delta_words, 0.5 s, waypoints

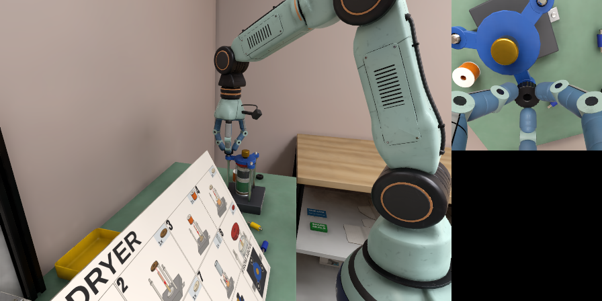R 17 266 752, 0 100 0, -91 0 -41, 22, tips 0 -18 147, 16 9 146, -17 12 148. Base. Camera 448, 1 35 94, 100 -3 0

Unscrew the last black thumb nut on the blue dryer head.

R right 0 ccw 2 open 15t500491500i508505501m494502498 B500500500
